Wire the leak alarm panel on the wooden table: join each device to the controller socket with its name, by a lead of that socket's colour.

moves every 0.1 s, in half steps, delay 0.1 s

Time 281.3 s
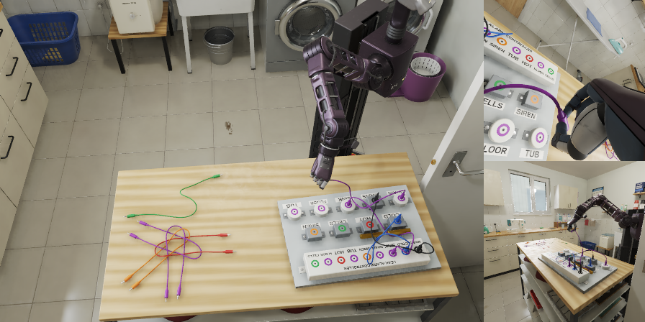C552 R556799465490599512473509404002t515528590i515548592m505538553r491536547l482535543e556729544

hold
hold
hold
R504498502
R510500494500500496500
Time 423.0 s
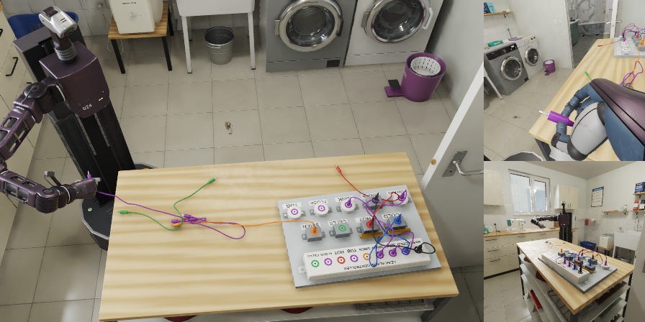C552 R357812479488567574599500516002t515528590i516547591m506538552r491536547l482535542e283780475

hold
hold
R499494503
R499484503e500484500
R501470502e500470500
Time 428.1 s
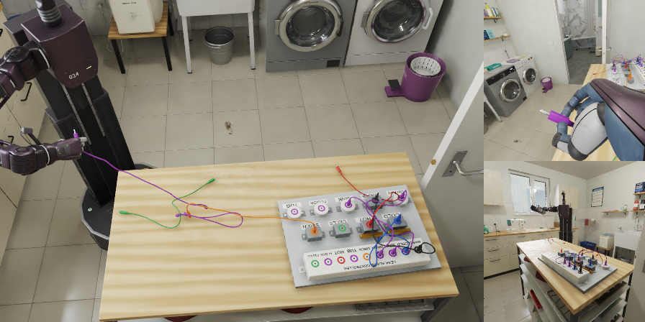C552 R362759482499561579600493507001t514529590i516547591m506538552r491536547l482535542e282739475

R533436520536520497500
R532436518537520499500
R533436520536516501500
R533436520537514503500
R533436520537512503500
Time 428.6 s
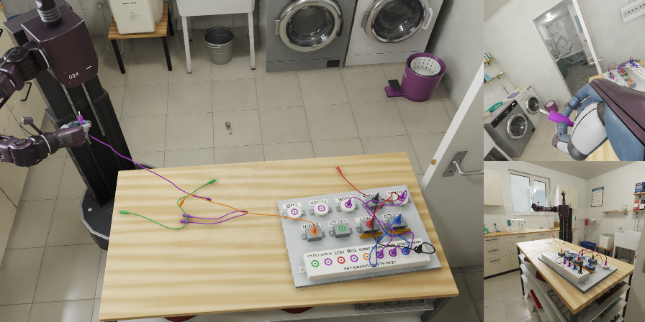C552 R371742486513535593599493489001t514529590i516547591m506538552r491536547l482535542e282738475

R533436520538512505500
R531436521539510506500e520538497
R529436520537508508500e523536495
R526436519534506510500e527528495
R522434517532504511500e523510495
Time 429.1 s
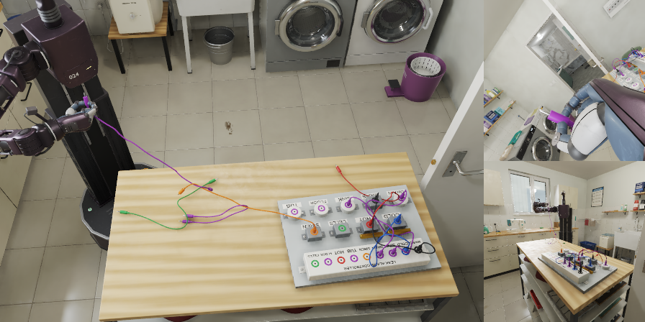C552 R379725490520504598598503480001t514529590i516547591m506538552r491536547l482535542e286743474

R517436516527502509500e521508496
R511436514520500506500e527502495
R506440510510500501500e526502496
R505444509504500495500e530502496
R504448510498500489500e530500496
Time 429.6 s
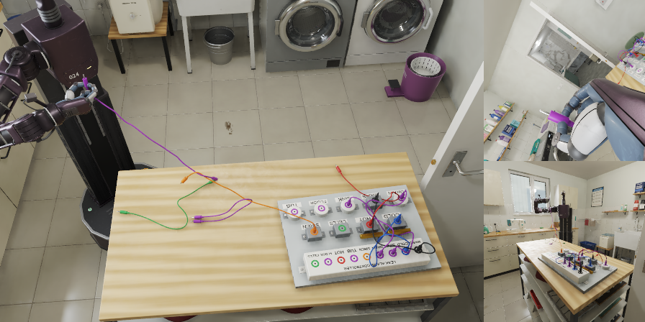C552 R382710493521489597597511481001t514529590i516547591m506538552r491536547l482535542e293745473

R505450511494498487500e533500496
R504454510493498488500e531500497
R504462507494500490500e534504498
R504472507496500493500e523506500
R501482506497500495500e514508501
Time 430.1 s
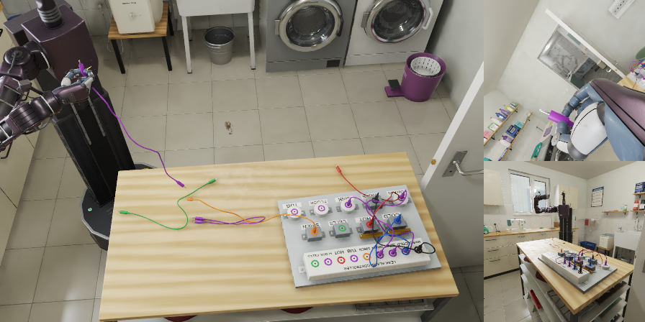C552 R383699494519491598598502481001t514529590i516547591m506538552r491536547l482535542e301745472

hold
hold
hold
hold
hold
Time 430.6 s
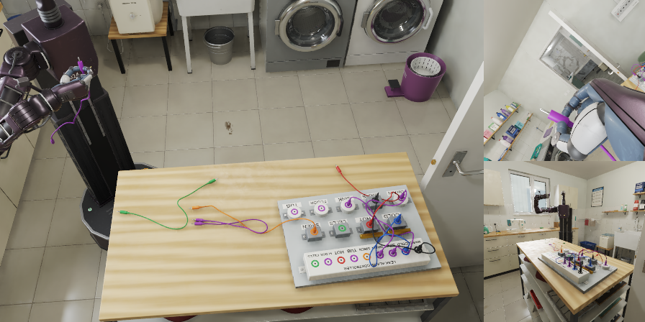C552 R383697494519492598598500481001t515529590i516547591m506538552r491536547l482535542e303746472

hold
R501498506
hold
hold
hold
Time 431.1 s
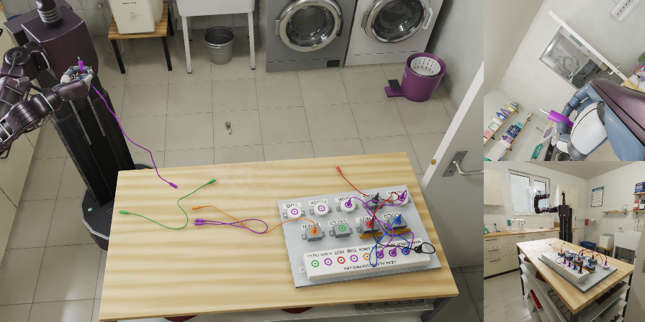C552 R383697494519492598598500481001t515529590i516547591m506538552r491536547l482535542e303746472

hold
hold
hold
hold
hold
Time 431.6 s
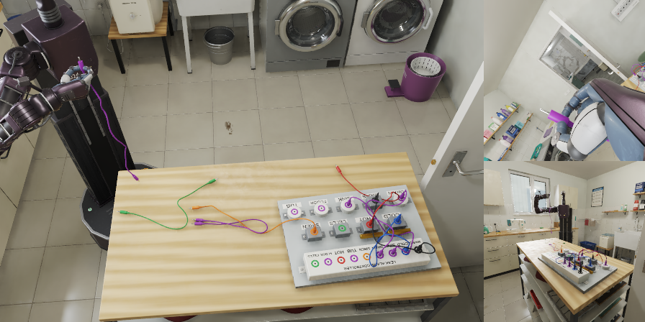C552 R383697494519492598598500481001t515529590i516547591m506538552r491536547l482535542e303746472

hold
hold
hold
hold
hold
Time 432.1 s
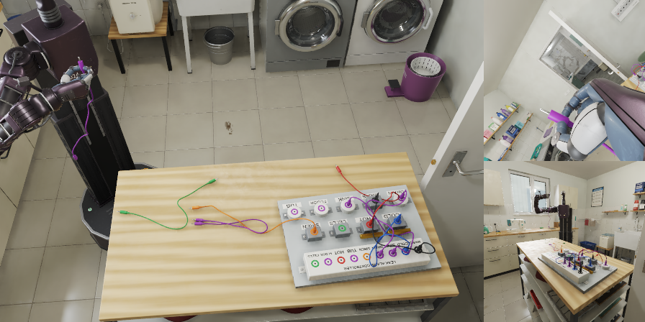C552 R383697494519492598598500481001t515529590i516547591m506538552r491536547l482535542e303746472

hold
hold
hold
hold
hold
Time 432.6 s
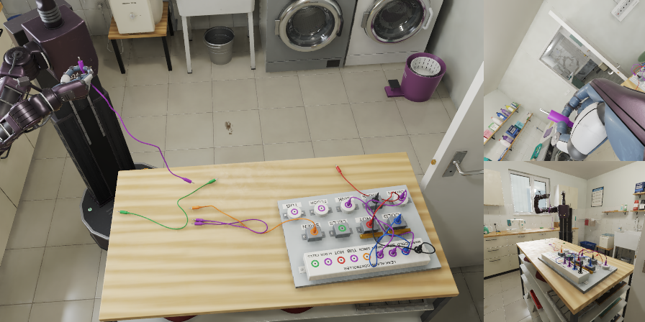C552 R383697494519492598598500481001t515529590i516547591m506538552r491536547l482535542e303746472

hold
hold
hold
hold
hold
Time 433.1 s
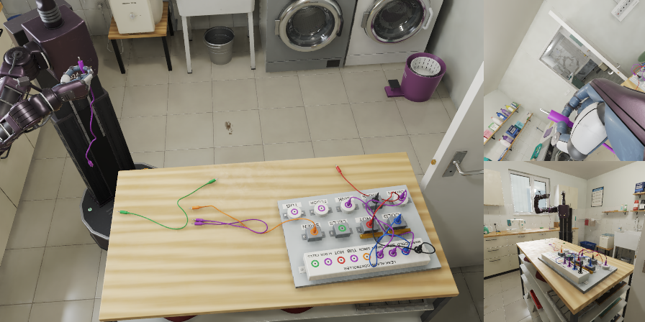C552 R383697494519492598598500481001t515529590i516547591m506538552r491536547l482535542e303746472

hold
hold
hold
hold
hold
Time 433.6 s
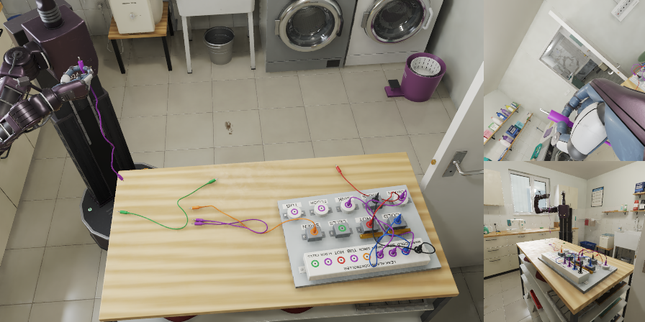C552 R383697494519492598598500481001t515529590i516547591m506538552r491536547l482535542e303746472

hold
hold
hold
hold
hold
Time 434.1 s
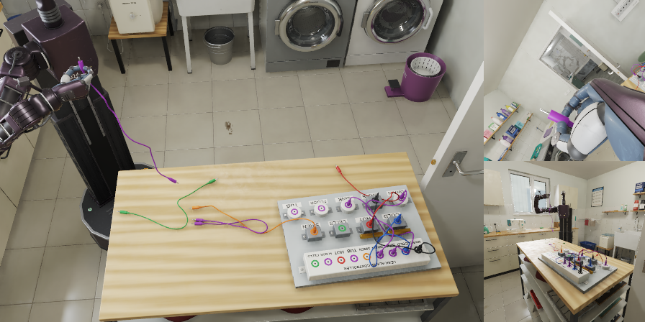C552 R383697494519492598598500481001t515529590i516547591m506538552r491536547l482535542e303746472

hold
hold
hold
hold
hold
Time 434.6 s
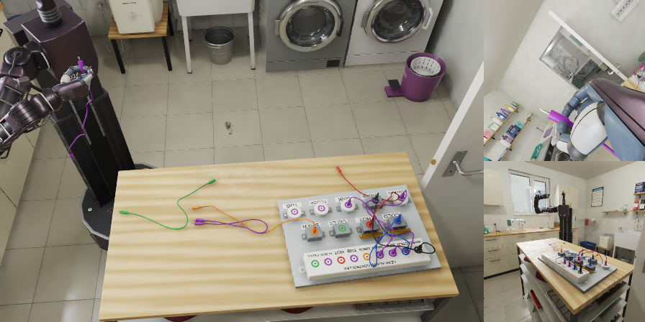C552 R383697494519492598598500481001t515529590i516547591m506538552r491536547l482535542e303746472

hold
hold
hold
hold
hold
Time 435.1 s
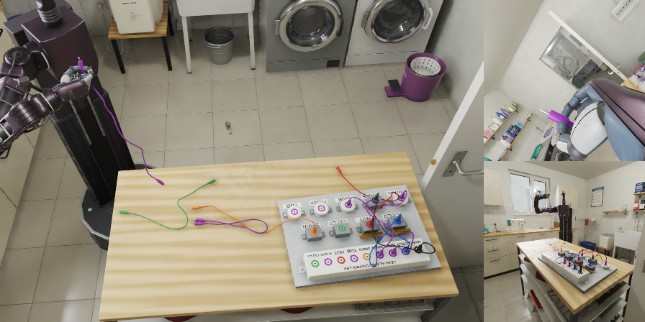C552 R383697494519492598598500481001t515529590i516547591m506538552r491536547l482535542e303746472

hold
hold
hold
hold
hold
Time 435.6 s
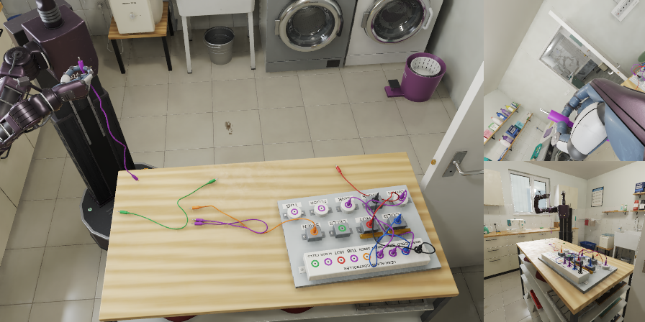C552 R383697494519492598598500481001t515529590i516547591m506538552r491536547l482535542e303746472

hold
B502502500
B506507500
B512515500
B518522500
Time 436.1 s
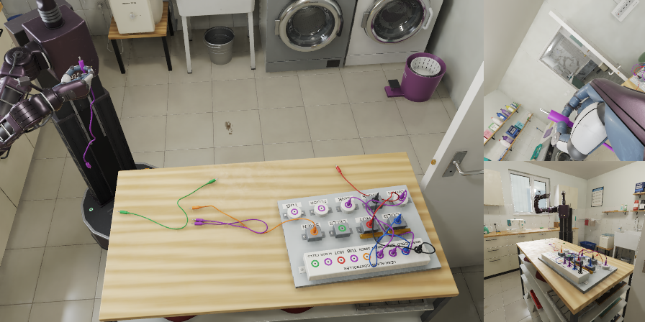C552 R384697494519492598598500481001t515529590i516547591m506538552r491536547l482535542e305746472

B524529500
Rt503514492i502488493 B528535500
R504502500t502509495i501492496 B533541500
Rt502508496i501494497 B537545500
B540548501
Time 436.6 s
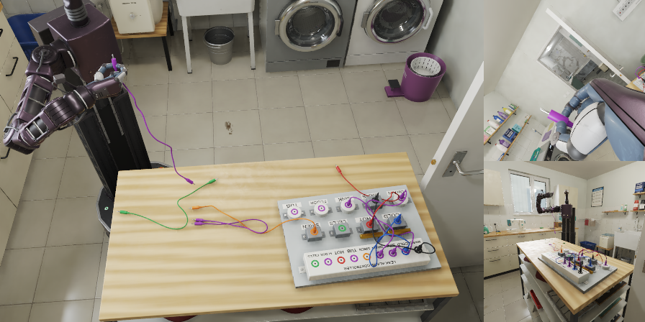C552 R409697496519492598598500481001t516528590i515547592m506538552r491536547l482535542e326746474

B542551501
Ri501493496 B543553500
B544554500
B544554500
B543553500
